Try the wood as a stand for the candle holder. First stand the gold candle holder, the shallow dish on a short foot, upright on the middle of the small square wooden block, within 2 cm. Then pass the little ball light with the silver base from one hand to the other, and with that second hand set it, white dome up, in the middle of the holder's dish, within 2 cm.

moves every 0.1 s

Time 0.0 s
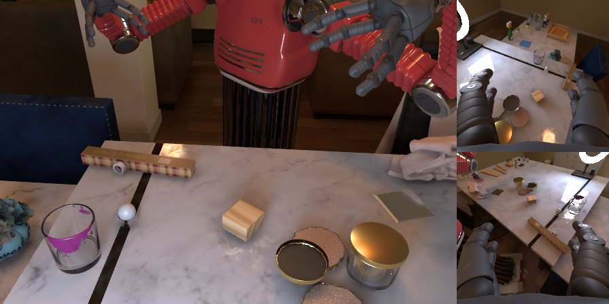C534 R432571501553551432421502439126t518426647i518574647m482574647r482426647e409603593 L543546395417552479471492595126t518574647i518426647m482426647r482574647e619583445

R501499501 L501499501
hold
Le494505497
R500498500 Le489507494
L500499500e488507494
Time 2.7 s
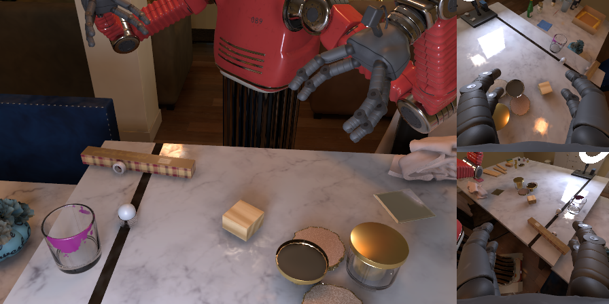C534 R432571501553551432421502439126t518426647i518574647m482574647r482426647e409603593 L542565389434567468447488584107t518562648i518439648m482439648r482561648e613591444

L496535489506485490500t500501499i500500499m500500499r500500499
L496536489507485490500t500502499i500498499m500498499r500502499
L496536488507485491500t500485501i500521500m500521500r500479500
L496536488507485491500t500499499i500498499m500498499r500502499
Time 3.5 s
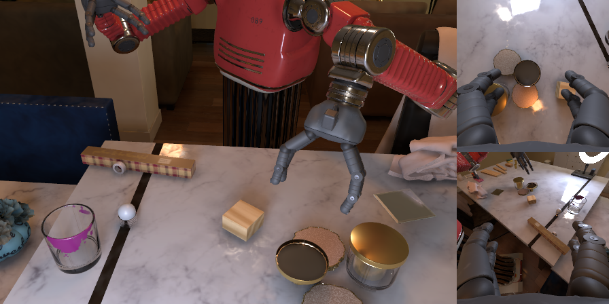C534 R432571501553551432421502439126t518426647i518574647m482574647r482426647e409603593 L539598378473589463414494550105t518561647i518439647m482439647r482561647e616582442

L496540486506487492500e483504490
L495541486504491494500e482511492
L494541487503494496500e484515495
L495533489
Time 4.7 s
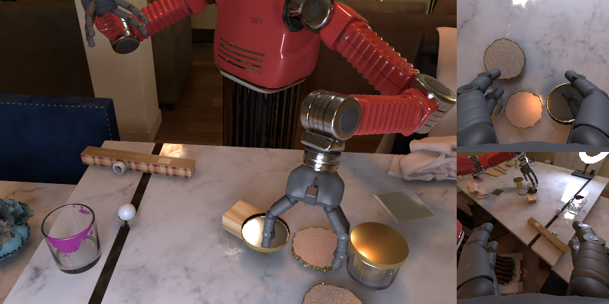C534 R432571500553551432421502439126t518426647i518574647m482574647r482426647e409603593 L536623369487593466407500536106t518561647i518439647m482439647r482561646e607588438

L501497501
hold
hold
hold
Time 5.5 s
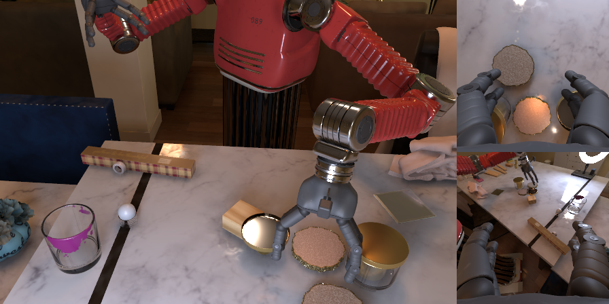C534 R432571501553551432421502439126t518426647i518574647m482574647r482426647e409603593 L541624362487593467407500536106t518561647i518439647m482439647r482561646e606587438

L516502474
L514502477
L512502481
L509500486
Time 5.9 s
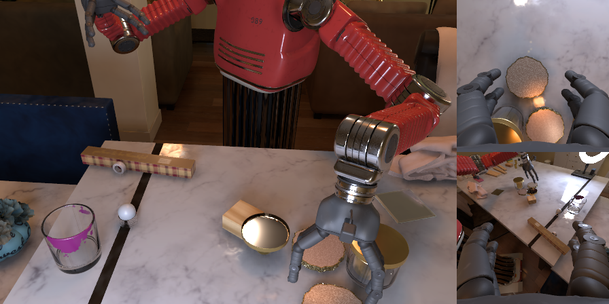C534 R432571500553551432421502439126t518426647i518574647m482574647r482426647e409603593 L547626352487593467407500536106t518561647i518439647m482439647r482561646e603588436

L505499493
L502499498
hold
hold
L495494509500498500500
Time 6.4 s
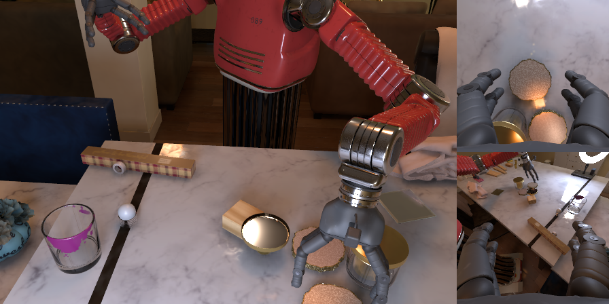C534 R432571501553551432421502439126t518426647i518574647m482574647r482426647e409603593 L548626351487593466407500536106t518561647i518439647m482439647r482561646e602588436

L489489518500497500500e502502501
L483485525500496500500
L479485530500495500500
L477488534500495500500
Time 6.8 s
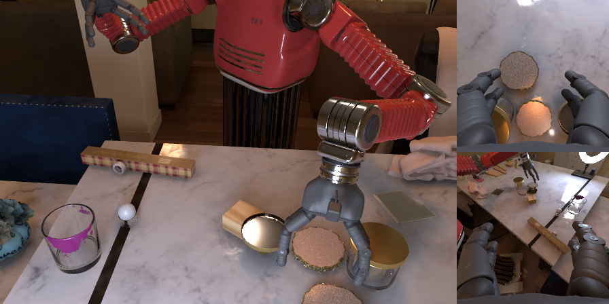C534 R432571501553551432421502439126t518426647i518574647m482574647r482426647e409603592 L541621361489593465405500530106t518561647i518439647m482439647r482561646e603588437

L475491538500494500500
L474496539501494500500
L474500537501494500500e488513500
L477504533501495500500e487515500
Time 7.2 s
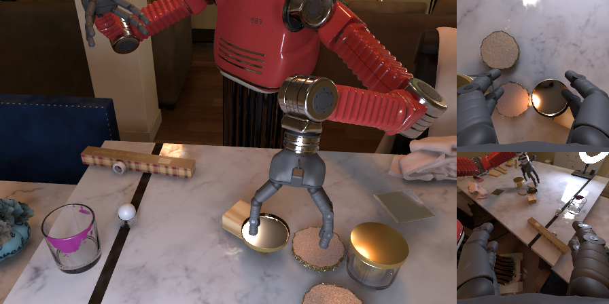C534 R432571501553551432421502439126t518426647i518574647m482574647r482426647e409603593 L529619377493593465402500521106t518561647i518439647m482439647r482561646e601591437

L481505528500496500500e488513500
L484506524500497500500e490511500
L488505517500497500500e495503499
L494503510
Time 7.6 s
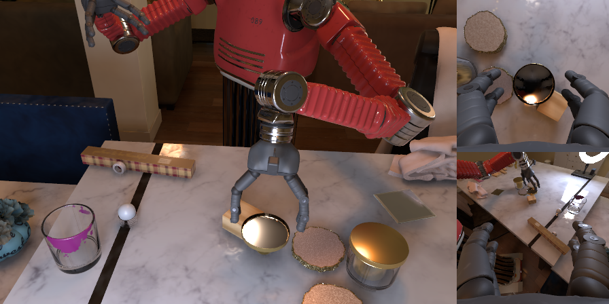C534 R432571501553551432421502439126t518426647i518574647m482574647r482426647e409603593 L522622387495593464401501516106t518561647i518439647m482439647r482561646e597595436

L499500503
hold
hold
L501505498
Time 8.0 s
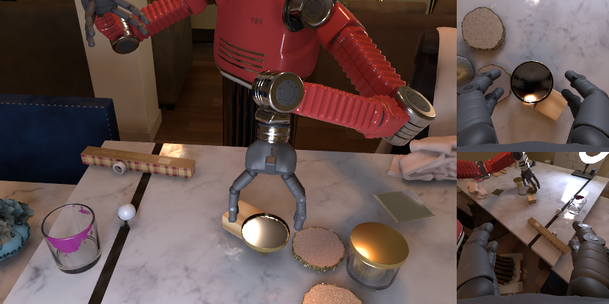C534 R432571501553551432421502439126t518426647i518574647m482574647r482426647e409603593 L522623387495593464401501516106t518561647i518439647m482439647r482561646e597595436

L502512496
L502515494
L501513494
L500510496
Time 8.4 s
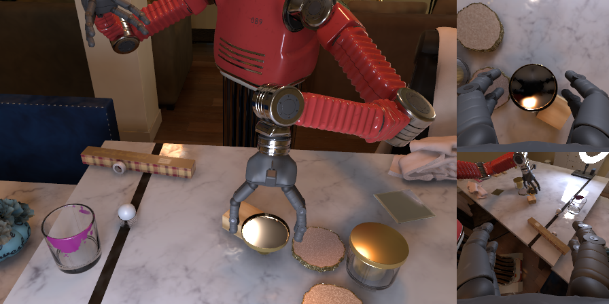C534 R432571500553551432421502439126t518426647i518574647m482574647r482426647e409603593 L522628385495593464401501516106t518561647i518439647m482439647r482561646e598596437

L500508498
hold
hold
L500498500
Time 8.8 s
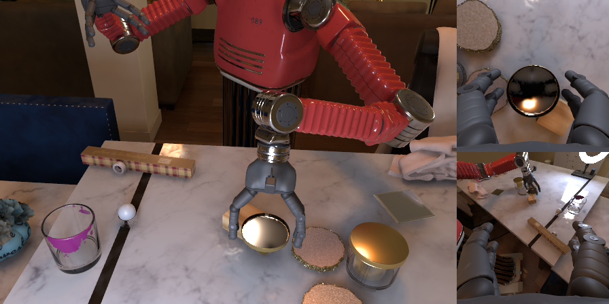C534 R432571501553551432421502439126t518426647i518574647m482574647r482426647e409603593 L522631384495593464401500516106t518561647i518439647m482439647r482561646e598597437

Lt500496500i500503500m500503500r500496500
Lt500492500i500507500m500507500r500492500
Lt500490500i500510500m500510500r500490500
Lt500491500i500511500m500511500r500489500
Lt500494500i500505500m500501500r500499500
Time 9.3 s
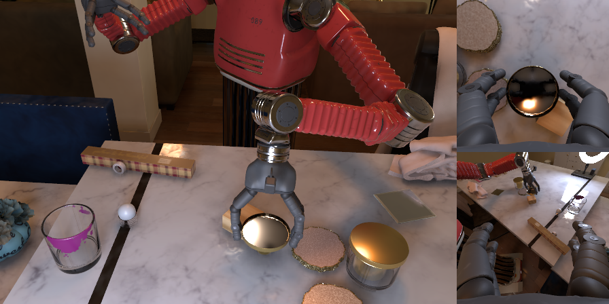C534 R432571501553551432421502439126t518426647i518574647m482574647r482426647e409603593 L522631384495593464401500516086t518550647i518449647m482446647r482554646e598597437

Lt500496500i500505500m500499500
Lt500506500m500505500r500494500
Lt500501501i500511500m500515501r500485501
Lt500493501i500519499m500524500r500476500
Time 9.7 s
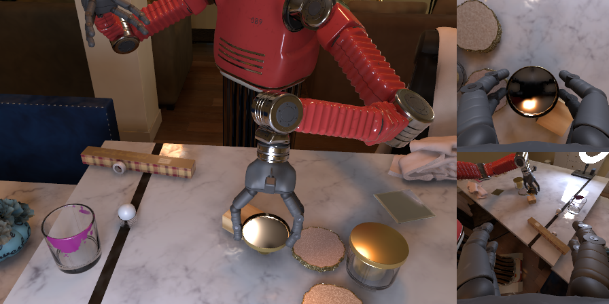C534 R432571501553551432421502439126t518426647i518574647m482574647r482426647e409603593 L522631384495593464401500516081t518551647i518455647m482446646r482553646e598597437

Lt500487500i500522498m500528499r500472499
Lm500528498r500472498
hold
hold
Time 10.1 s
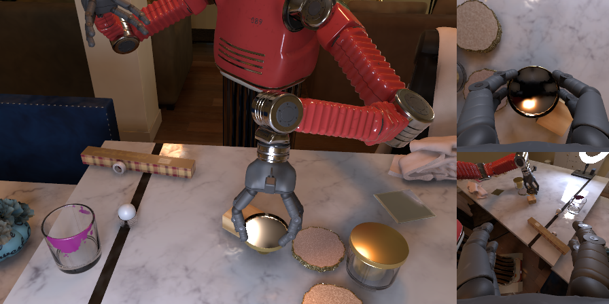C534 R432571501553551432421502439126t518426647i518574647m482574647r482426647e409603593 L522631384495593464401500516056t518539647i518467646m482449647r482554646e598597437

Lt500507499i500484500m500506500r500491500
Li500481500m500506500r500489500
Li500481500m500508500r500488500
Lt500502500i500495500m500511500r500487500
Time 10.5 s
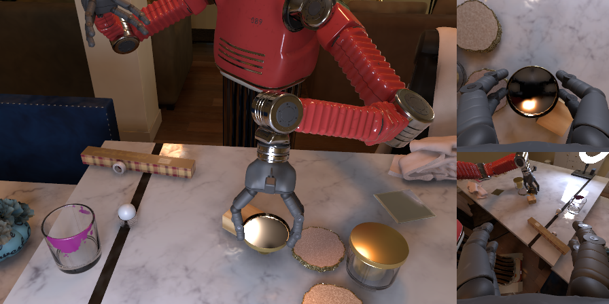C534 R432571501553551432421502439126t518426647i518574647m482574647r482426647e409603593 L522631384495593464401500516080t518545646i518450647m482447646r482553646e598597437

Li500502500m500512500r500486500
Lm500514500r500484500
L501494501m500515500r500483500
L500487501m500517500r500482500
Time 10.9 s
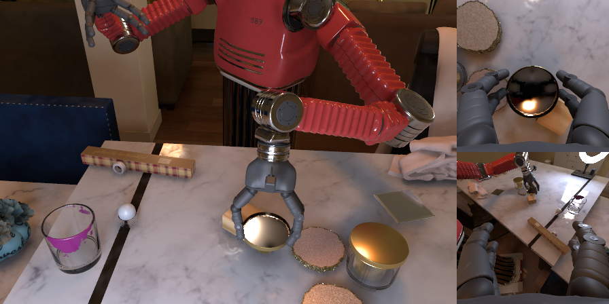C534 R432571500553551432421502439126t518426647i518574647m482574647r482426647e409603593 L522630384495593464401500516077t518546646i518453647m482447646r482552646e598596437

L500478502i500501500m500518500r500481500
L499472503m500519499r500480499
L496469507500502500500m500521499r500479499
L491471514500506500500m500522499r500478499e497487494
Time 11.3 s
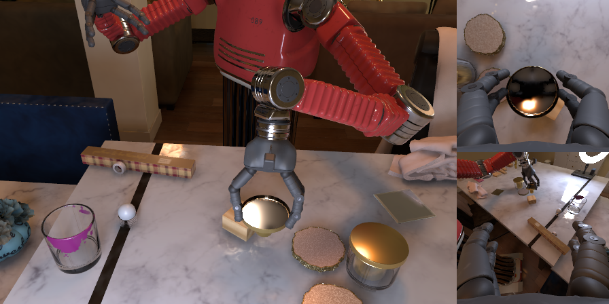C534 R432571500553551432421502439126t518426647i518574647m482574647r482426647e409603593 L520618387494593464402500518077t518546646i518454647m482447646r482552646e596593435

L487479521500508500500m500523499r500477499e497489495
L486489523501509500500m500524499r500475499e497494497
L487496521501508500500m500526498r500474498e499493497
L490498516500507500500m500527498r500473498e501493498
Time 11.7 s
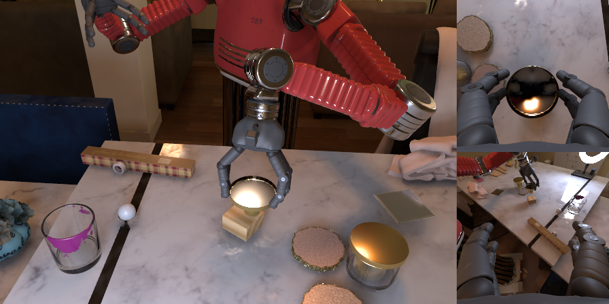C534 R432571500553551432421502439126t518426647i518574647m482574647r482426647e409603593 L514615395490593465405501530077t518546646i518454647m482447646r482552646e595589433

L493498511500505501500m500528498r500472498
Lm500529498r500471498
Lm500530497r500470497
Lm500531497r500469497
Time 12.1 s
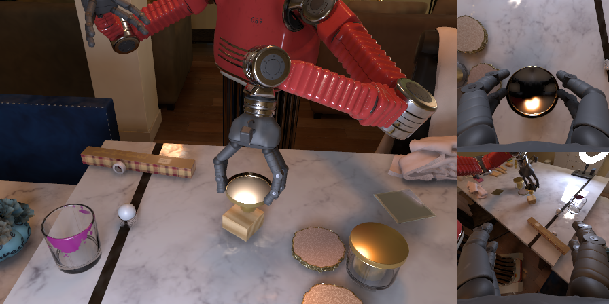C534 R432571500553551432421502439126t518426647i518574647m482574647r482426647e409603593 L513614397488593466406500533077t518546646i518454647m482448646r482552646e595589433

Lm500532497r500468497
Lm500533496r500467496
Lm500535496r500465496
Lm500536496r500464496
Lm500537495r500463495
Lm500538495r500462495
Lm500539495r500461495
Lm500540494r500460494
Lm500541494r500459494
Lm500542493r500458493
Lm500543493r500457493
Lm500544493r500456493
Lm500545492r500456492
Lr500455492
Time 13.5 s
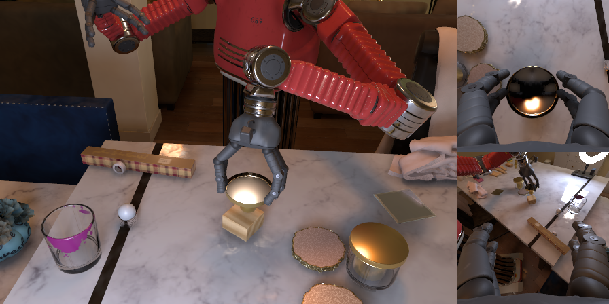C534 R432571501553551432421502439126t518426647i518574647m482574647r482426647e409603593 L513614397488593466406500533077t518546646i518454647m482448646r482552646e595589433

hold
hold
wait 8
L497502506
L494506510
